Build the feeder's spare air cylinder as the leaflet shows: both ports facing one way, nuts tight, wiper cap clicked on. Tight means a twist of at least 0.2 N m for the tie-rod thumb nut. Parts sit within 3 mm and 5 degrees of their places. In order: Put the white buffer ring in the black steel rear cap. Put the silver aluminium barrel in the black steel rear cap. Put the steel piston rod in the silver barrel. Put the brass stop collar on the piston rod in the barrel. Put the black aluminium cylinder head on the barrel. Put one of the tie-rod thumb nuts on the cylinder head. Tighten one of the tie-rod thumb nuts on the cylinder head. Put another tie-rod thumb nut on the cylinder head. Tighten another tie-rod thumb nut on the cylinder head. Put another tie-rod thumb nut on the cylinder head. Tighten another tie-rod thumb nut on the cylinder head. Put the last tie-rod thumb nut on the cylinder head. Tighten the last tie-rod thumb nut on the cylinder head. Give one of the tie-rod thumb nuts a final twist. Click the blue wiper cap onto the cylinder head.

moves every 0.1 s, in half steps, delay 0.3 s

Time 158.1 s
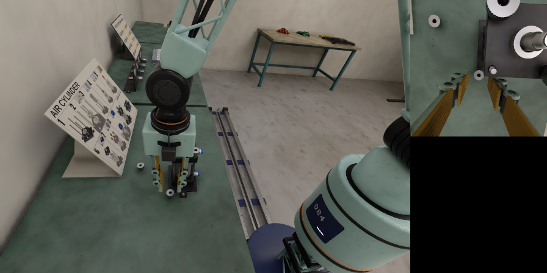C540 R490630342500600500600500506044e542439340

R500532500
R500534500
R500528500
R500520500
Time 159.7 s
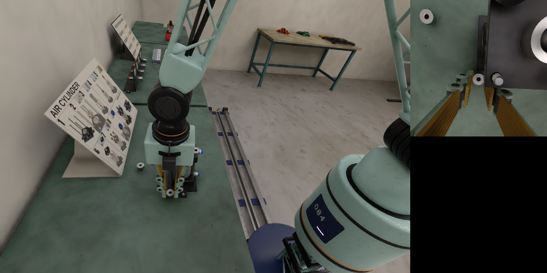C540 R490638342500600500600500506024e535445341

R499464498
R499438492
R494420487
R496400491
R499394498499498498500
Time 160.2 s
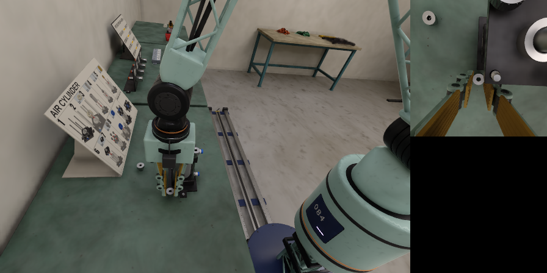C540 R489631341499600500600501506024e541440340

R500402504499488498500
R500418504499472498500
R500440504499450498500
R500456504499432498500
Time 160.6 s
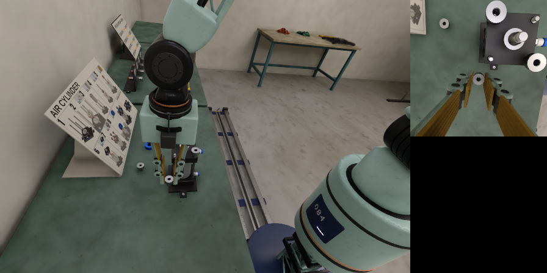C540 R489612340499600500600501508024e557428339

R498464505501424497500
R500468504502424499500
R502468504500424500500
R502470504500424500500
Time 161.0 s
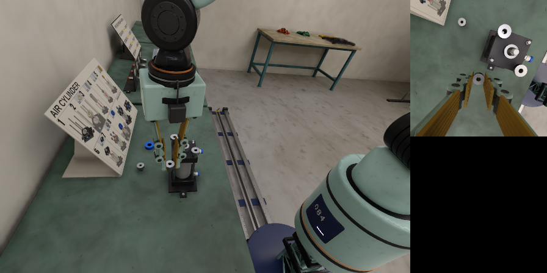C540 R489600341500600499588501547024e565423339

R500472504500424500500
R500472504500424500500
R500472504500424500500
R500474504501424497500
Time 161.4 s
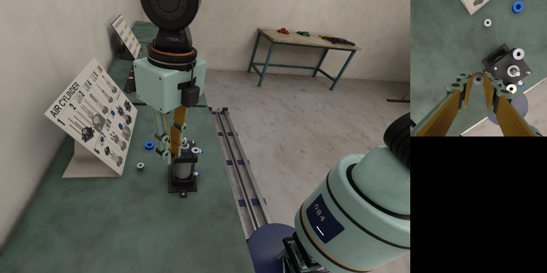C540 R489593342500600500548500588024e569420340

R501476506502422499500
R501476506500424500500
R501476508500424500500
R501478508500424500500
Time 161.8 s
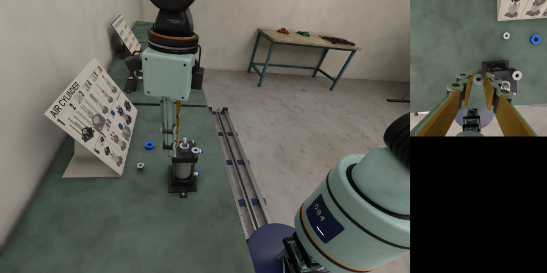C540 R489587343500600500492500600024e573418340

R502480510502424499500
R502482514502424499500
R501490517500424500500
R501496517499424498500
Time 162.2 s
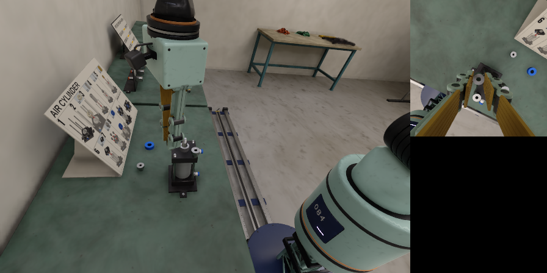C540 R490582345500600500439500579024e576417341

R503504516500424500500
R505510515502424499500
R504516514503424501500
R501520513500424500500
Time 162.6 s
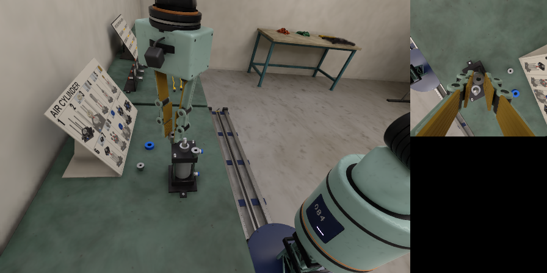C540 R490580348500600499405501532024e577416342

R500522511500422500500
R502524510500424500500
R503524507501424502500
R501526506501424502500
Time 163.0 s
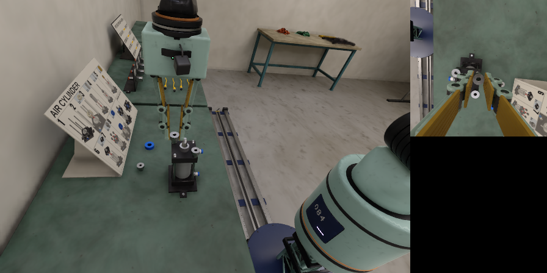C540 R491584351501600500403501475024e575418344

R501528506500424500500
R500530504500426500500
R501526502500440500500
R501518502501458502500
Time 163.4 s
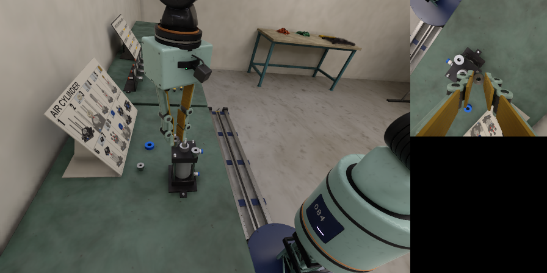C540 R491589353500600500433500426024e571419345

R500508500501480502500
R502502499500494500500
hold
hold
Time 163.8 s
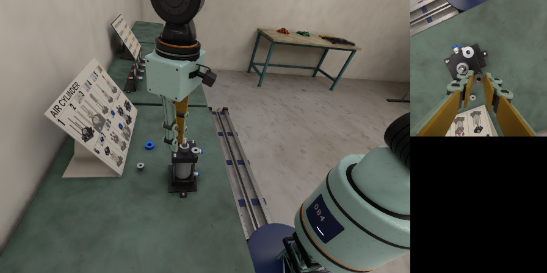C540 R491594353500600500467500406024e568421345

R500506500
R500514500
R498518501
R500516500
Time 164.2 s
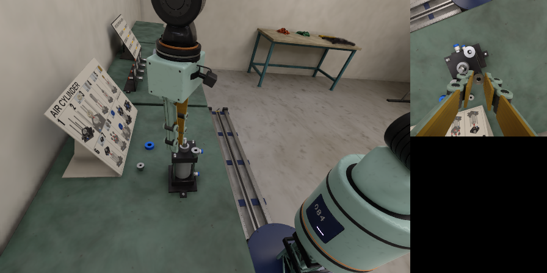C540 R491595353500600500467500405024e568421345

R500514500
R500510500
R500504500
hold
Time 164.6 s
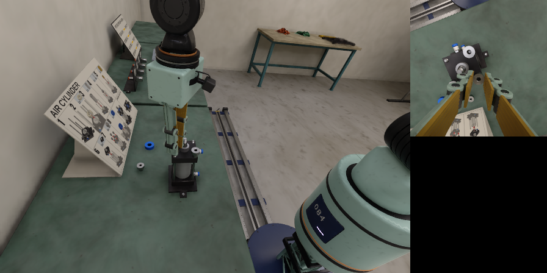C540 R491599353500600500467500406024e565423345

hold
R500502500500532500500
R500502500500566500500
R500502500500582500500
R500502500500582500500
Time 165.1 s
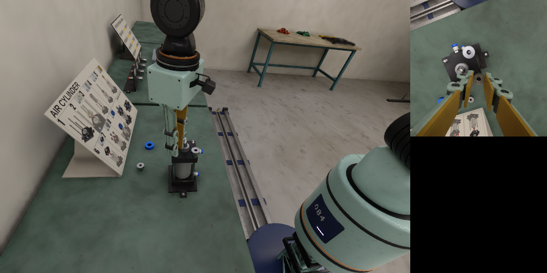C540 R491599353500600500465500406024e565423345

R500502500500582500500
R500502500500582500500
R500502500500582500500
R500502500500582500500
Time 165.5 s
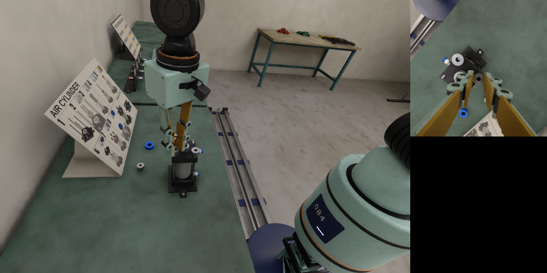C540 R491599353500600500418500442024e565423345

R500502500500582500500
R500502500500582500500
R500502500500582500500
R500502500500582500500
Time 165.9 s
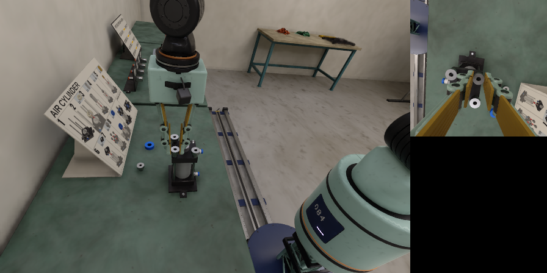C540 R491599353500600500400500500024e565423345

R500502500500582500500
R500502500500582500500
R500502500500582500500
R500502500500582500500
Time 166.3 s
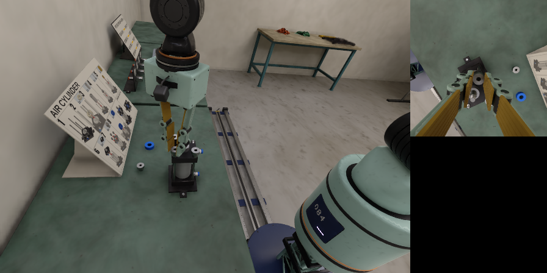C540 R491599353500600500423500564024e565423346

R500502500500582500500
R500502500500582500500
R500502500500580500500
R500502500500582500500
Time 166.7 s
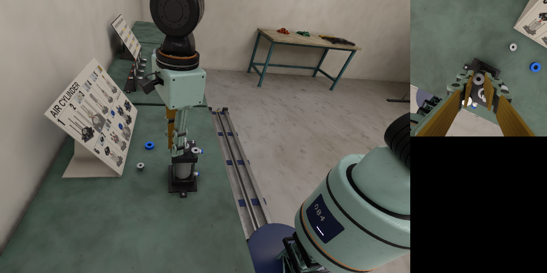C540 R491599353500600500466500594024e565423346

R500500500500582500500
R500500500500582500500
R500500500500582500500
R500500500500580500500
